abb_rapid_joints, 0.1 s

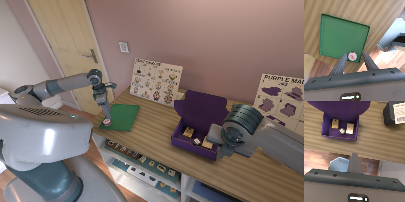R joints 101 52 -78 135 -84 90 -104, 474 -191 197, 24 14 -96, 17 -98 -10, 0. L joints 101 83 -95 123 94 -93 -1, 437 467 98, 1 -1 -100, -66 -75 0, 61. Torso joints 664. Base. Camera 75 -257 755, 57 54 -62, 63 -77 -10
T_ROB_R: MoveAbsJ [100.9,51.9,-78.0,135.3,-83.7,89.7,-104.5], vmax, fine, tool0;
T_ROB_R: g_MoveTo 0.0;
T_ROB_L: MoveAbsJ [100.8,83.1,-95.1,123.3,94.0,-92.9,-0.8], vmax, fine, tool0;
T_ROB_L: g_MoveTo 60.6;
Set_torso [664.2];
Set_base [0.0,0.0,0.0];

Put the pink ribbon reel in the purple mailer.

T_ROB_R: MoveAbsJ [100.9,51.9,-78.1,135.3,-83.8,89.7,-104.5], vmax, fine, tool0;
T_ROB_L: MoveAbsJ [100.4,87.2,-94.4,121.6,93.7,-94.5,-10.4], vmax, fine, tool0;
T_ROB_L: g_MoveTo 63.6;
Set_base [-0.1,0.0,0.0];
